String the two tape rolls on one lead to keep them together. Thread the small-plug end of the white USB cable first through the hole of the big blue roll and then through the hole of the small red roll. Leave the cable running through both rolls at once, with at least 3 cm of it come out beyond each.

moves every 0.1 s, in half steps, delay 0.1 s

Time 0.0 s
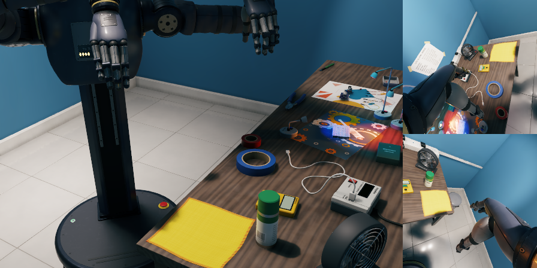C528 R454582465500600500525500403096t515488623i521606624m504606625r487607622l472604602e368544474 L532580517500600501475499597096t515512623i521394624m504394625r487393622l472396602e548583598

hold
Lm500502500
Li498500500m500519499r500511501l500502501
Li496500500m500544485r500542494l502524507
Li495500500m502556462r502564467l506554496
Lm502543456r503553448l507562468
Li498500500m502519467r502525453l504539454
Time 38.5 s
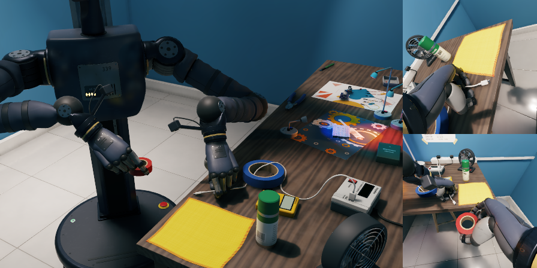C528 R457646472546582534558500419036t515511624i515581625m507545562r490543556l478542550e339612470 L507666466500600500475500597005t518467606i518439608m507457574r490459562l478460557e539644556

Rt500519498 Lr500500502
Lr500500502
Ll501500501
Lr500501501
L500498500r500501501
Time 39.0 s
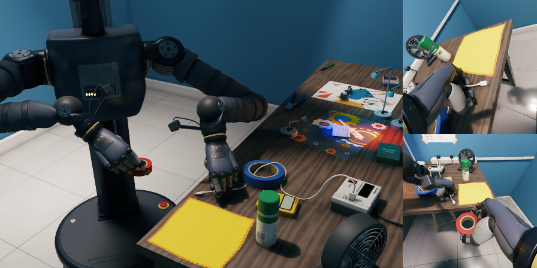C528 R457646472546582534558500419036t514512624i515581626m507545562r490543556l478542550e339612470 L507665466500600500475500597004t518467606i518439608m507457574r490459565l478460559e539644556

L504484501l500501501
L510466503
L525456506
L540452509
L552452513
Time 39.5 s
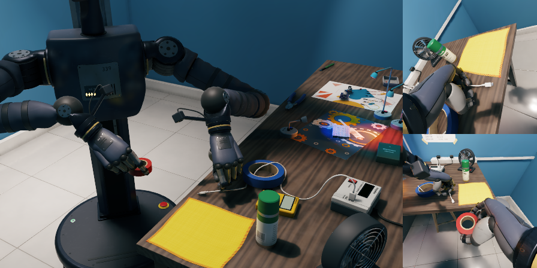C528 R457646472546582534558500419036t514512624i515581626m507545562r490543556l478542550e339612470 L511658467500600500475500597004t518467607i518439608m507457574r490460566l478461560e541641556

L555456516
L548466512
L537476507e513478519
L519488504
hold
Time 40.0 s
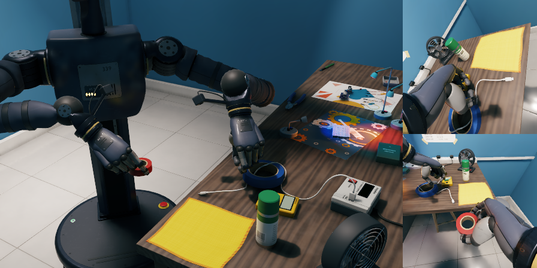C528 R457646472546582534558500419036t514512624i515581626m507545562r490543556l478542550e339612470 L523648470500600500475500597004t518467607i518439608m507457574r490460566l478461560e545634562

hold
hold
L500500500
hold
hold
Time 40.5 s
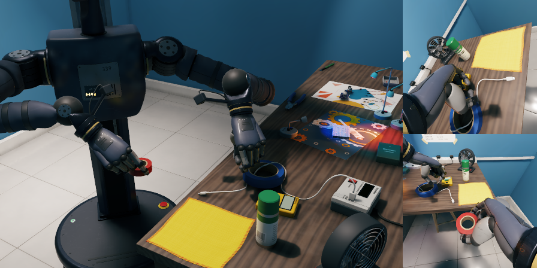C528 R457646472546582534558500419036t514512624i515581626m507545562r490543556l478542550e339612470 L523648470500600500475500597004t518467607i518439608m507457574r490460566l478461560e545633562

hold
L500502500500494497500
L503504500500486497500
L503506500501480498500
L504510501502476497500
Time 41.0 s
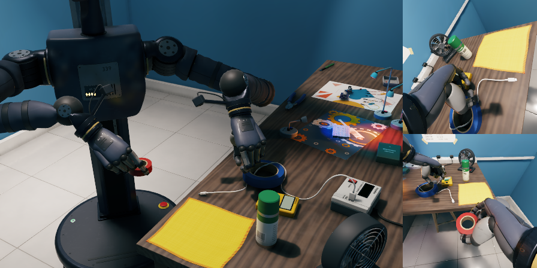C528 R457646472546582534558500419036t514512624i515581626m507545562r490543556l478542550e339612470 L524649470501600500469500595004t518467607i518439608m507457574r490460566l478461560e545634561

L506512499502472494500
L507512497502468494500
L506514499504468495500
L507518500505468494500
L506524499505470494500
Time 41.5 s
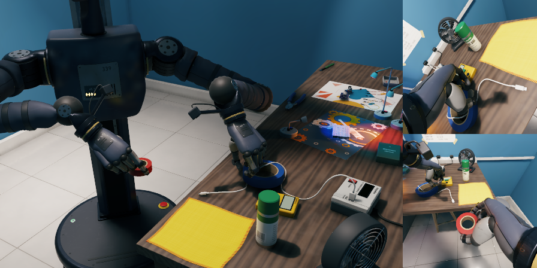C528 R457646472546582534558500419036t514512624i515581626m507545562r490543556l478542550e339612470 L526653470505600504443500582004t518467607i518439608m507457574r490460566l478461560e543636556

L506530499504474495500
L504540501502484497500
L500546500
L500540500
L500528500
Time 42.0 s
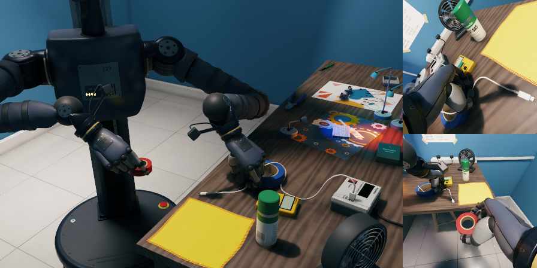C528 R457646472546582534558500419036t514512624i515581626m507545562r490543556l478542550e339612470 L527663470508599507431500572004t518467607i518439608m507457574r490460566l478461560e540640553

L500514500
L500504500
hold
Lt500496500i501504500
Li501505500
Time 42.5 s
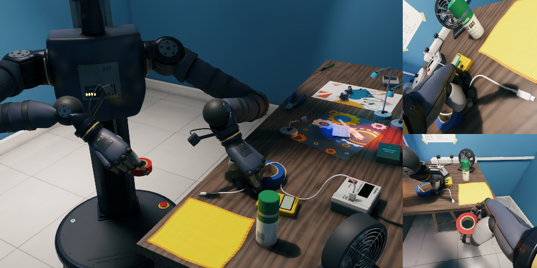C528 R457646472546582534558500419036t514512624i515581626m507545562r490543556l478542550e339612470 L527666470508599507431500572004t518467606i518439608m507457574r490460566l478461560e540642555

L500498500t500496500
Li500505500
Li500505500
Lt499499500i500505500
Lt500498499i501505499
